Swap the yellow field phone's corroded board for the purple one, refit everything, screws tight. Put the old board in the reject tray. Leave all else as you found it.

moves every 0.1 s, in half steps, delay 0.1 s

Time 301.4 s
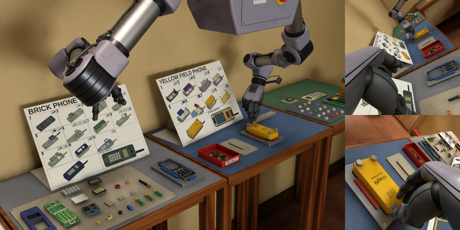C521 R584670684499600501458500409018t515531624i522563625m505564626r489540566l473537560e607586637 L442616575513599511435517426096t515512623i526395624m505394625r484394622l460398603e449564479

R499500498498436496500
R500502500498438496500
R502510499498446496500
R499514498499456498500
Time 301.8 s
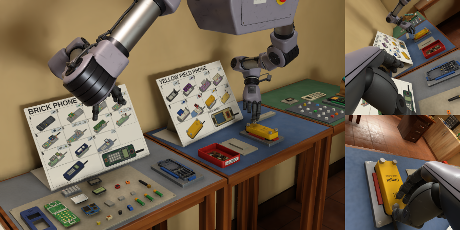C521 R584671684499600500502500400018t515531624i522563625m505564626r489540566l473537560e596589639 L442616575513599511435517426096t515512623i526395624m505394625r484394622l460398603e449564479

R499516498499466498500
R500514500501474497500
R498506501501486497500
hold
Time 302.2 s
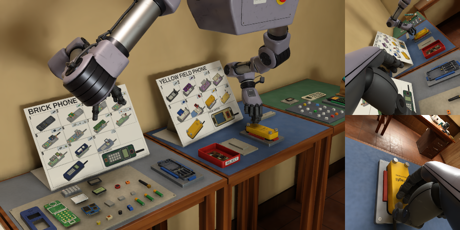C521 R584673684499600500521500402018t515531624i522563625m505564626r489540566l473537560e590589638 L442616575513599511435517426096t515512623i526395624m505394625r484394622l460398603e449564479

R502500499
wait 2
Ri500501500m500499499
R500502500t500504500i500497500m500495499
R499502498t500505500i500496500m500495500
R499502498m500496500
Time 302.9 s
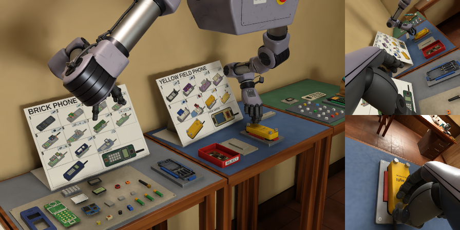C521 R584674683500600500521500402017t515531624i522563625m505562625r489540566l473537560e589589638 L442616575514599511435517426096t515512623i526395624m505394625r484394622l460398603e449564479

R499504498t500504500i500496500m500495500
R499504498500504500500t500499500i500496500m500495500
R499502498500508500500i500496500m500501500
R502500499500510500500i500496500m500501499
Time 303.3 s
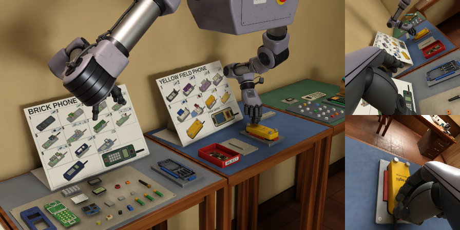C521 R584674683500600500519500402009t515533625i521558625m505556626r489540566l473537560e590589638 L442616575514599511435517426096t515512623i526395624m505394625r484394622l460398603e449564479

R500500500500514500500t500503499i500501500m500499499
R500500500500524500500t500507498i500499499m500495499r500500499l500500499
R500500500500536500500t500508498i500498499m500495499r500500497l500500497
R500498500500566500500
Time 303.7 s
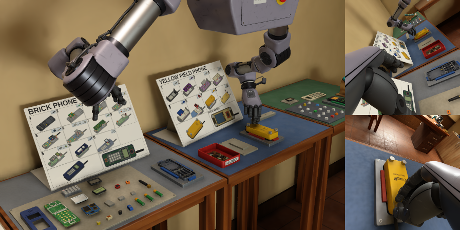C521 R584674683500600500508500400008t515533624i521557625m505556625r489540566l473537560e591589639 L442616575514598511435517426096t515512623i526395624m505394625r484394622l460398603e449564479

R500498500500596500500t501507498i500497499r500500497
R500500500501608502500t501508498i500496499m500496498r500500497l500500498
R500498500501610502500t501509498m500495498l500500498
R500498500501608502500t502511497i500495498r500500497l500500498
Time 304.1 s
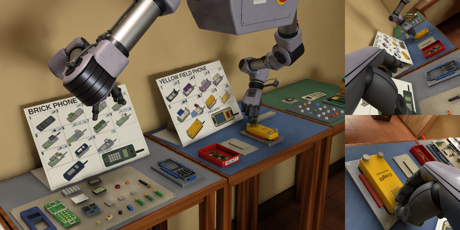C521 R584674683501600500447501415007t515534624i521557625m505556625r489540562l473537556e606587638 L442616575514598511435517426096t515512623i526395624m505394625r484394622l460398603e449564479

R498498501501610502500m500494497r500501497l500500498
R498498501501614502500l500501498
R500498500503610503500r500501497l500501498
R500500500503604501500r500501498l500501498
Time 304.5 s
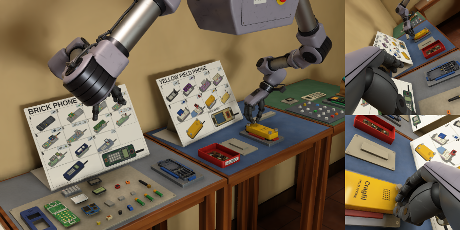C521 R584674683502600499400502492006t515535624i521557625m505555625r488541558l473538553e631582622 L442616575514598511435517426096t515512623i526395624m505394625r484394622l460398603e449564479

R501500502503598501500
R499500503503588501500
R499498503503582501500i499494498r500501499l500501499
R499498503504580500500
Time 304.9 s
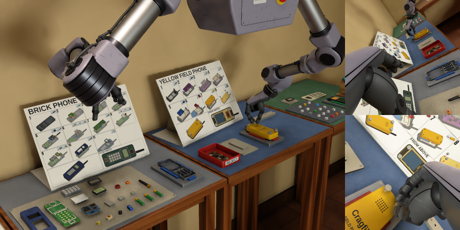C521 R584674683501600498419502559006t516535624i521557625m505555625r488542557l473539552e632584607 L442616575514598511435517426096t515512623i526395624m505394625r484394622l460398603e449564479

R499498503504580498500 L500500500
R498498501504578498500
R499500503504580498500
R501500502502590499500
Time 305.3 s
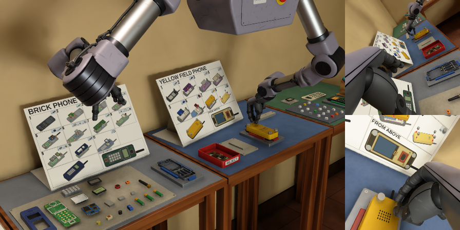C521 R584674683500600499466501594006t516535624i521557625m505555625r488543556l472540551e623590595 L442616575514599511435517426096t515512623i526395624m505394625r484394622l460398603e449564479

R501500502502600499500
R501500502502608499500
R501500502502610499500
R501498502502608499500
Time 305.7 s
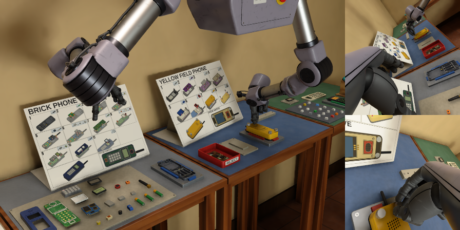C521 R584674683499600499531501595006t516535624i521557625m505555625r488543556l472540551e612595593 L442616574513599511435517426096t515512623i526395624m505394625r484394622l460398603e449564479

R501498502499612498500
R503500501499612498500
R503500501499612498500
R503498501497610499500
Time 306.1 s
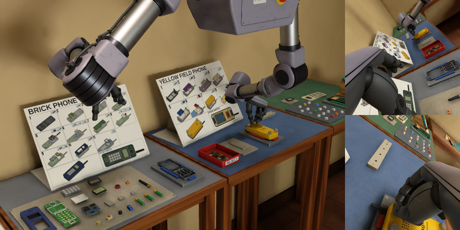C521 R584674683499600501591500541006t516535624i521557625m505554624r488543556l472540551e594598603 L442616575513599511435517426096t515512623i526395624m505394625r484394622l460398603e449564479

R503498501498610501500
R502500499498610501500
R502500499497606499500
R502500499497568499500
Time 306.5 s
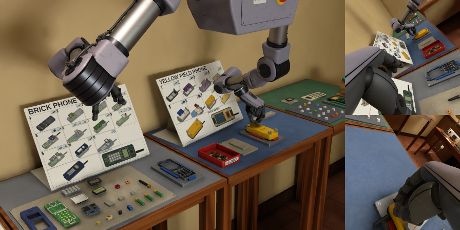C521 R584674683500600501592501460006t516535624i521557625m505554624r488543556l472540551e585596621 L442616575513599511435517426096t515512623i526395624m505394625r484394622l460398603e449564479

Rt500512496m500496498l500501500
R502500499
Rt500510497i500495499
Rt501509498i500496499m500496499
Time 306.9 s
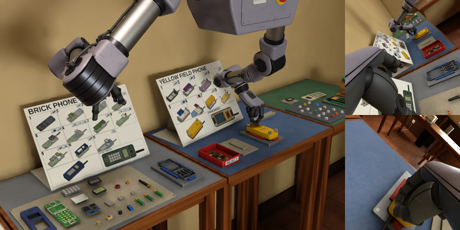C521 R584674683501600500576500435006t515535624i521557625m505555625r488543556l472540551e584594628 L442616575514599511435517426096t515512623i526395624m505394625r484394622l460398603e449564479

R500500500498496501500t500503499i500498499m500499499
R500500500500486500500t501500500i500500499m500501500
R500498500501450502500t500499500i500501500
R500498500501410502500i500501500m500501500
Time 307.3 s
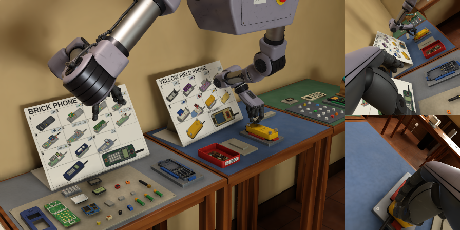C521 R584674683500600500586500449009t515533625i521558625m505556625r488543556l472540551e584595625 L442616575514599511435517426096t515512623i526395624m505394625r484394622l460398603e449564479

R498498501500390500500t500499500i500501500
R498498501501386497500t500498500i500503500m500503500
R498498501502384499500t500496499i500505500m500507500r500499502l500499502
R497498499500384500500t500497499m500507500r500498506l500499504
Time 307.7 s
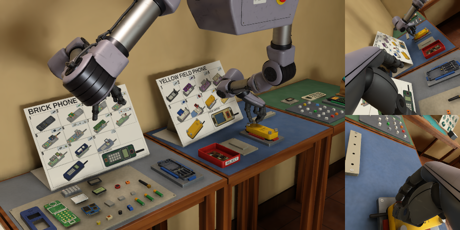C521 R584674684500600499595500530014t515531625i522560625m505559625r488543556l472540551e592598606 L442616575514599511435517426096t515512623i526395624m505394625r484394622l460398603e449564479

R499500498501386502500t500499500r500497507l500499504
R500500500501386502500r500498506l500499505
R500500500503386501500i500501500r500500505
R500498500502386504500r500500503l500499503
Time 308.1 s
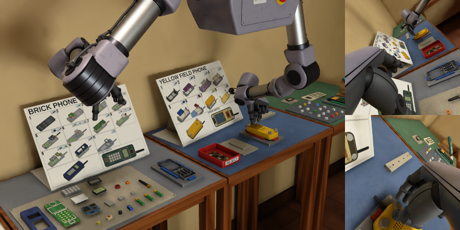C521 R584674683501600499550500587019t515530625i522563625m505564625r489540563l473539557e604597595 L442616574514598511435517426096t515512623i526395624m505394625r484394622l460398603e449564479

R499498498501392502500l500499502
R500498500501402502500r500500501
R498498501500412504500
R501498502500418504500
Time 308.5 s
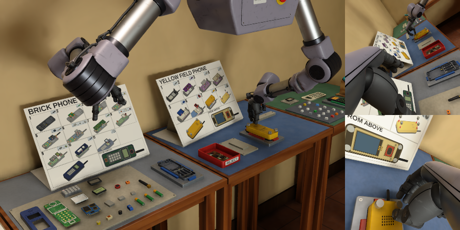C521 R584674683501600500466501594019t515530625i522564625m505564625r489540566l473538559e624589595 L442616575514598511435517426096t515512623i526395624m505394625r484394622l460398603e449564479

R503500501501420502500
R501500502500422500500
R501498502498422501500
R498496501496422502500
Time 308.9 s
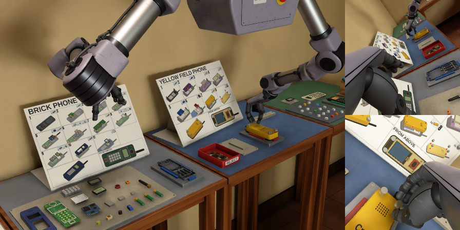C521 R584674683502600501424501565019t515530625i522564625m505564625r489540566l473538559e632585603 L442616575514598511435517426096t515512623i526395624m505394625r484394622l460398603e449564479

R498496501497412503500
R499498503499404503500
R497496503499394503500
R497496503496390502500
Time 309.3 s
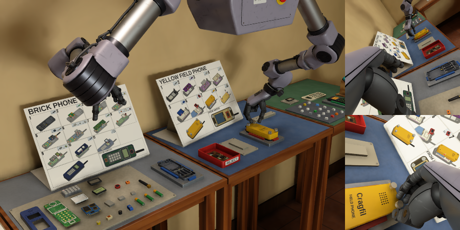C521 R585674683501600501400501503019t515530625i522564625m505564625r489540566l473538559e633581619 L443616575514598511435517426096t515512623i526395624m505394625r484394622l460398603e449564479

R499496503496388502500
R499498503497386499500
R498498501497386499500
R496498502497384499500
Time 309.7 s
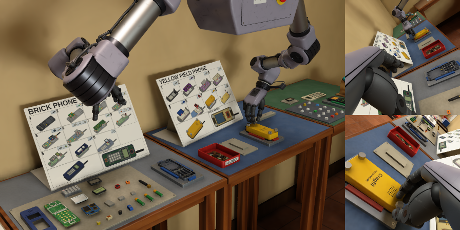C521 R585674683500600501440501420019t515530625i522564625m505564625r489540566l473538559e610586636 L442616575513599511435517426096t515512623i526395624m505394625r484394622l460398603e449564479

R496498502497384499500
R496498500498386496500
R496496500498410496500
R497498499498450496500
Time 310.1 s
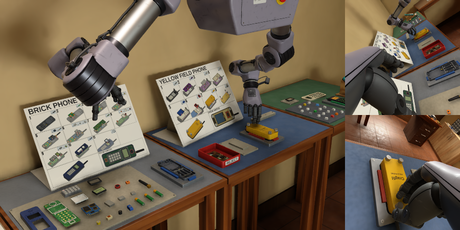C521 R584674683499600501508501400019t515530625i522564625m505564625r489540566l473538559e594588639 L442616575513599511435517426096t515512623i526395624m505394625r484394622l460398603e449564479

R499498503
hold
hold
R499502498t500504499i500498500m500498500
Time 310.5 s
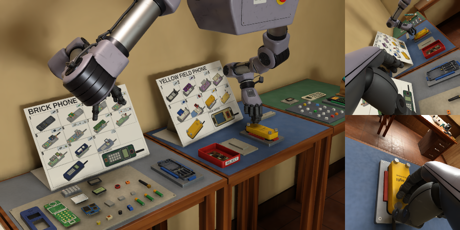C521 R584673684500600500522500402019t515530625i522564625m505564625r489540566l473538559e589589638 L442616575514599511435517426096t515512623i526395624m505394625r484394622l460398603e449564479

R499504498t500506499i500496500m500496500
R499504498t500505500
R499504498i500496500m500496500
R501502497500504500500t500498500i500496500m500496500
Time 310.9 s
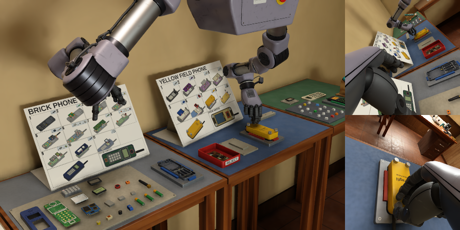C521 R584674683501600500521500402011t515534625i522560625m505560625r489540566l473538559e589589638 L442616575514598511435517426096t515512623i526395624m505394625r484394622l460398603e449564479

R501502497500508500500i500496500m500496500
R500500500500512500500i500495500m500496500
R498500501500514500500i500495500m500496500
R498500501501524502500i500500499m500495500
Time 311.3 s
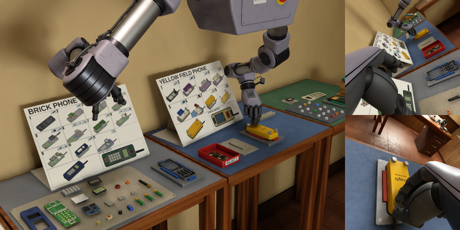C521 R584674683501600500513500401009t515531624i521556626m505555625r489540566l473538559e590589639 L442616575514598511435517426096t515512623i526395624m505394625r484394622l460398603e449564479

R500500500501538502500i500501499m500498500
R501500502500566500500t500505499i500496499
R501498502500594500500t501510498i499494499m500498498r500500497l500500498
R503498501501608502500t501512497i499492498m500496497
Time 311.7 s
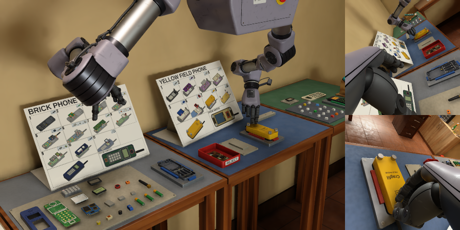C521 R583674683501600500476501403008t515532624i521556626m505554626r489540566l473538559e596588639 L442616575514598511435517426096t515512623i526395624m505394625r484394622l460398603e449564479

R500498500501612502500r500500497l500500497
R500498500501612502500i499492497r500500497
R500498500501610502500r500500497l500500498
R500498500501610502500t502510497l500500498
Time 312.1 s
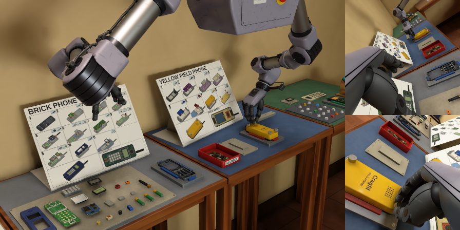C521 R583674683502600500412502453006t514534624i521556626m505553625r489540562l473538556e617585632 L442616575514598511435517426096t515512623i526395624m505394625r484394622l460398603e449564479

R500500500502608504500r500500497l500500498
R502500499503604503500
R501500502503596501500t503510497r500501497l500501498
R500500500503592501500
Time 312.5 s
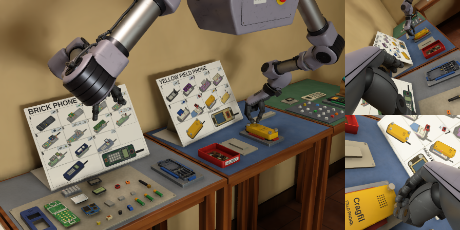C521 R584674683501600499407501537006t514534624i521556626m505553624r488540558l473538554e634582615 L442616575514598511435517426096t515512623i526395624m505394625r484394622l460398603e449564479

R500498500503584501500
R500498500503578501500m500497499r500501499l500501498
R500500500502580499500
R498500501502580499500
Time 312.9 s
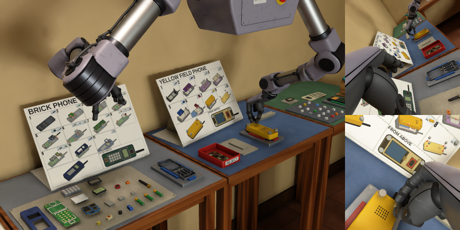C521 R584674683500600499439501579006t515534624i521556626m505553625r488542557l472539552e631586603 L442616575514599511435517426096t515512623i526395624m505394625r484394622l460398603e449564479

R498502501504582498500
R500502500504590498500
R500500500502600499500
R500500500501608497500
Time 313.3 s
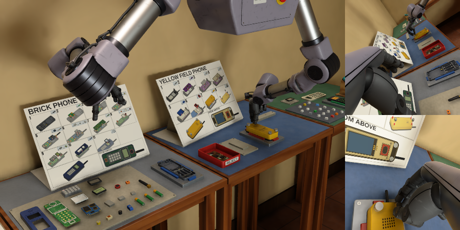C521 R584674683499600499511501599006t515534624i521556626m505553625r488542556l472539551e616593593 L442616575514599511435517426096t515512623i526395624m505394625r484394622l460398603e449564479

R500500500501610497500
R498498501501614497500
R500498500501612497500
R500500500499612498500
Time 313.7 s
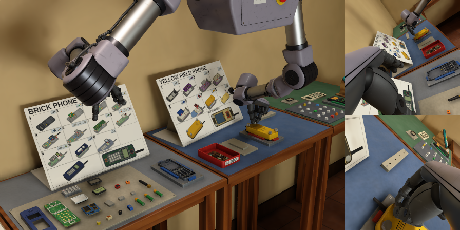C521 R584674683499600500581501559006t515534624i521556626m505553625r488542556l472539551e598598599 L442616575513599511435517426096t515512623i526395624m505394625r484394622l460398603e449564479

R500500500499610498500
R500498500499612498500
R500498500497612499500t501510497i499491497m500499499r500501499l500501500
R500498500497610499500
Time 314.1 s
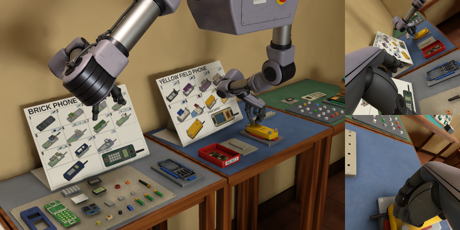C521 R584675683499600501598501480006t515534624i521556626m505553625r488542556l472540551e587597617 L442616575513599511435517426096t515512623i526395624m505394625r484394622l460398603e449564479

R500500500497604499500
R500498500497568499500
R500498500497528499500
hold
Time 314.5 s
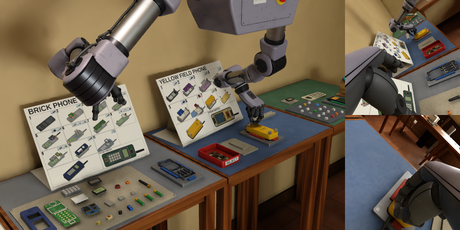C521 R584674683500600501576500435006t514534624i521555626m505554625r488543555l472540551e584594628 L442616575514599511435517426096t515512623i526395624m505394625r484394622l460398603e449564479

Rt503506498i499493497m500499500
Rt502505499i500494498
R500498500500496500500t501502499i500498499m500499500
R498498501500486500500t499500500i500501500m500501500
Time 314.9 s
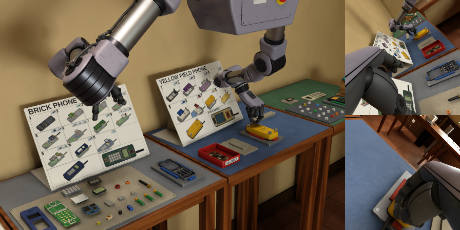C521 R584674683500600500577500436007t515533624i521556626m505554625r488543555l472540551e584594628 L442616575514599511435517426096t515512623i526395624m505394625r484394622l460398603e449564479

R499498503500450500500
R499498503500410500500t500499500i500501500m500502500
R498498501500392500500t500499500
R498498501500386500500t500497500i500502500m500503500
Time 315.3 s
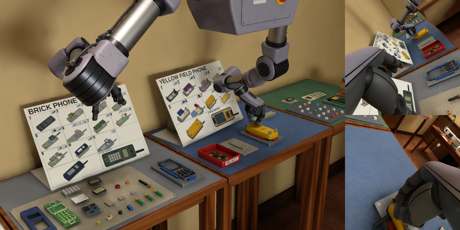C521 R584674683500600499599500487010t514532624i521558626m505556625r488543555l472540551e586597616 L442616575514599511435517426096t515512623i526395624m505394625r484394622l460398603e449564479

R498498501502386499500t500496500i501506500m500507500r500499503l500499502
R499498498503384501500t501497500i501507499m500508500r500498506l501498505
R498500496501384502500t501500500i500504499m500505500r500498508l501497506
R500500500501388502500r500498506l500498505
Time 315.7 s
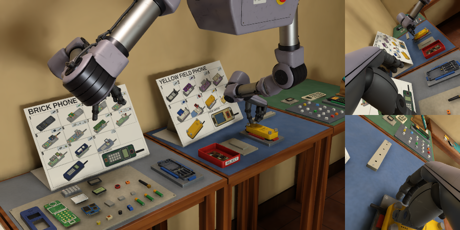C521 R583674683500600499574500567020t515529624i522564625m505563625r489541561l473538555e600598598 L442616574514598511435517426096t515512623i526395624m505394625r484394622l460398603e449564479

R500500500501386502500r500499504l500500504
R501500497501386502500r500500503l500500502
R501500497501396502500
R500500500502406504500r500500501l500500501
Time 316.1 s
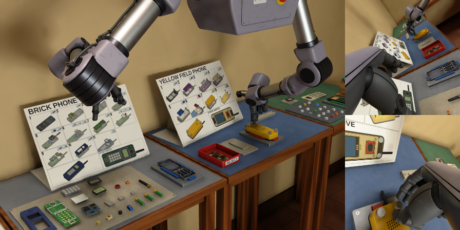C521 R583674683502600499499501600019t515530624i522564625m505564625r489540566l473538559e618592593 L442616575514598511435517426096t515512623i526395624m505394625r484394622l460398603e449564479

R501500502500412504500
R503498501499416503500
R503498501499422503500
R502500499499422503500
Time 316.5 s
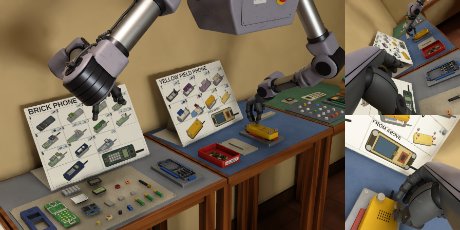C521 R584674683501600500440501580019t515530624i522564625m505564625r489540566l473538560e629586600 L442616575514598511435517426096t515512623i526395624m505394625r484394622l460398603e449564479

R501500502498422501500
R499498503498422501500
R498498501496416502500
R500498500496406502500
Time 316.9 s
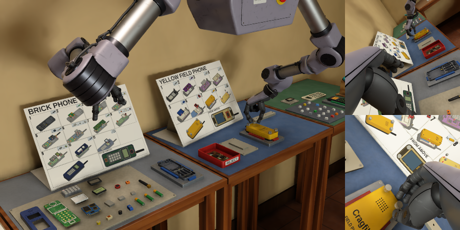C521 R584674683502600501408501539019t515530624i522564625m505564625r489540566l473538560e634582611 L442616575514598511435517426096t515512623i526395624m505394625r484394622l460398603e449564479

R499496503497396503500
R499496503496390502500
R499496503496388502500
R498498501496386500500
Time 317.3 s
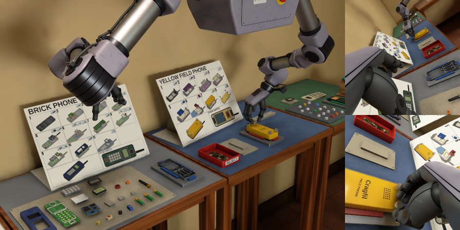C521 R584674683501600502408501462019t515530624i522564625m505564625r489540566l473538560e626583627 L442616575513599511435517426096t515512623i526395624m505394625r484394622l460398603e449564479

R498498501497386499500
R498498501497386497500
R498498501497388497500
R496498500497386497500
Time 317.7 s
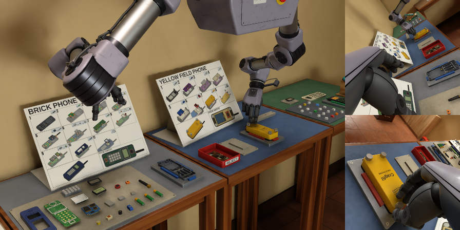C521 R584674684499600501479501402019t515530624i522564625m505564625r489540566l473538560e599588639 L442616575513599511435517426096t515512623i526395624m505394625r484394622l460398603e449564479

R496496500497408497500
R497498499498454496500
hold
hold
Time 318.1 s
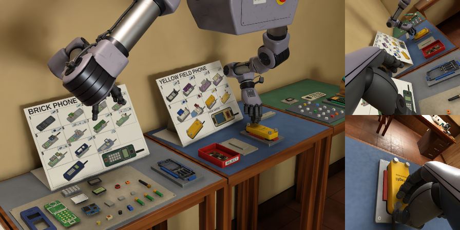C521 R584674683500600500521500402019t515530624i522564625m505564625r489540566l473538560e589589638 L442616575514599511435517426096t515512623i526395624m505394625r484394622l460398603e449564479

hold
Rt500502500i500498500m500497500
R499502498t500504500i500496500m500496500
R499504498m500495500
R499504498t500504500i500496500m500495500
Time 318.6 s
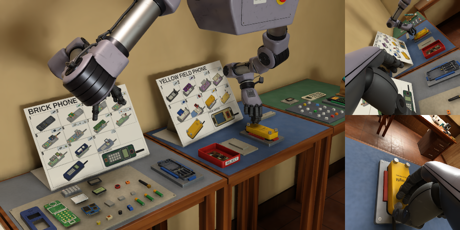C521 R584674683500600500521500402014t515532624i522561625m505561625r489540566l473538560e589589638 L442616575514599511435517426096t515512623i526395624m505394625r484394622l460398603e449564479

R500502500500504500500t500499500i500496500m500495500
R499500498500508500500i500496500m500495500
R500500500500510500500i500496500m500495500
R500500500500514500500t500503500i500500499m500499500
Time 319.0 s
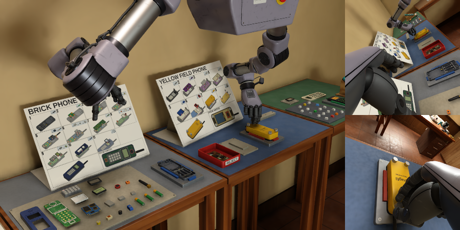C521 R584674683501600500517500401010t515532624i521557625m505555626r489540566l473538560e590589639 L442616575514599511435517426096t515512623i526395624m505394625r484394622l460398603e449564479

R498500501501524502500t501508498i500499499m500498498r500500498l500500498
R500500500501538502500t501511497i500497498m500497497r500500497
R502500499500566500500t501508498i500497499m500498498l500500497
R500498500500594500500i500496499m500497499r500500497
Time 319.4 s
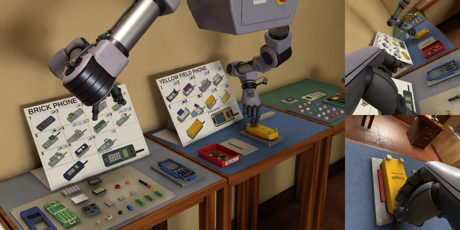C521 R583674683500600500499500400007t515534624i521557625m505554625r489540564l473538558e593588639 L442616575514598511435517426096t515512623i526395624m505394625r484394622l460398603e449564479

R500498500500608500500t501508498i500495499r500500497l500500498
R500500500501612502500t501509497m500496498l500500498
R500498500502610504500t502510497i500494498r500500497l500500498
R500498500502612504500l500500498
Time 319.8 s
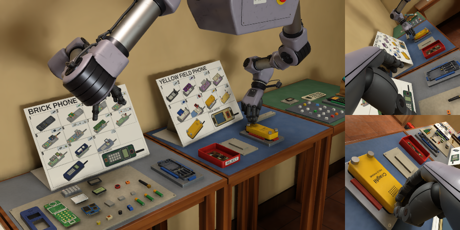C521 R583674683502600500424501435006t514535624i521557625m505554624r489540561l473538555e617585633 L442616575514598511435517426096t515512623i526395624m505394625r484394622l460398603e449564479

R500498500501612502500r500501497l500501498
R497500499501612502500m500497499l500501498
R499500498501606502500
R499500498503596501500r500501499l500501498
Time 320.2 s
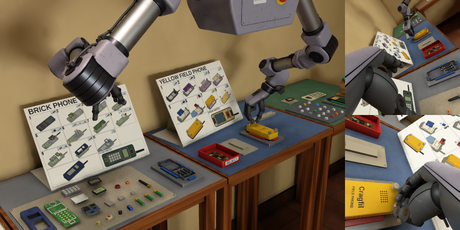C521 R584674683502600499400502503006t515535624i521557625m505554624r488541558l473539553e630582622 L442616575514598511435517426096t515512623i526395624m505394625r484394622l460398603e449564479

R498500501503590501500
R498500501503584503500
R498498501504580500500r500501499l500501499
R498498501504580498500
